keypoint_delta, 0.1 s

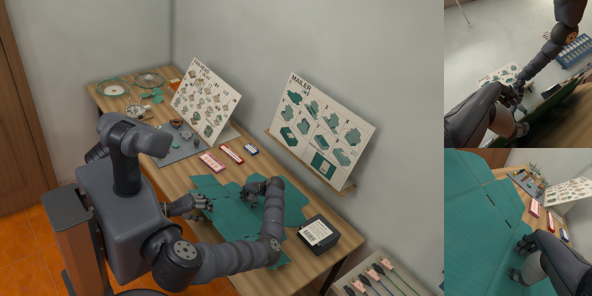R 226 1192 1015, 1 100 0, -58 1 81, 35, tips 15 22 124, 21 72 125, 4 71 126, -12 72 122, -28 74 109. L 42 1104 870, 83 54 15, -53 84 -10, 46, tips 15 -16 125, 21 -78 125, 4 -77 125, -12 -78 122, -28 -80 109. Base. Camera 1211, 6 66 75, 100 -9 0

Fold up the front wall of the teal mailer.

R500500500503501496498501504t500500500i500499500m500500500r500500500l500500500 L502523504473522506489524516t500500500i500500500m500500500r500500500l500500500 B500500500
